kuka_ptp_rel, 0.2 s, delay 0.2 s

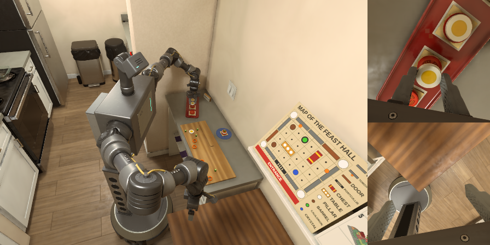R joints -56 134 48 119 -65 12 157, 458 -348 261, 0 0 -100, 0 -100 0, 110. L joints 77 87 -111 88 -56 0 -151, 305 665 60, 0 0 -100, 89 46 0, 38. Torso joints 927. Base. Camera 461 -805 1217, -11 72 -69, 98 19 4

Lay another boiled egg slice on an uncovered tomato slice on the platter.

R: PTP_REL {A1 -0.02, A2 0.01, A3 -0.01, A4 -0.08, A5 0.01, A6 0.03, A7 -0.07}
L: PTP_REL {A1 -1.15, A2 -0.77, A3 -0.62, A4 -0.81, A5 1.75, A6 0.27, A7 0.10}
L: GRIP(36.9)
